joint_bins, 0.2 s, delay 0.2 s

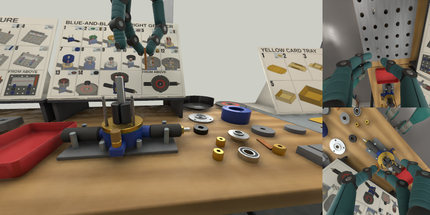R joints 130 46 -74 100 111 -96 -50, 434 -10 199, -1 -1 -100, -69 72 0, 24, tips 0 -6 144, 12 64 147, -12 7 145. L joints 115 118 -75 113 -69 99 14, 373 452 195, 0 0 -100, 98 -17 0, 19, tips 0 19 145, 12 -18 146, -12 -18 147. Torso joints 395. Base. Head -6 16. Camera 190 -10 148, 96 -10 -27, -11 -99 0

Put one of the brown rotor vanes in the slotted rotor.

122 122 125 129 121 134 131 20 128 128 128 128 128 128 128 128 128 128 128 128 128 128 128 128 39 128 128 128 128 128 128 128 128 128 128 128 128 128 128 128
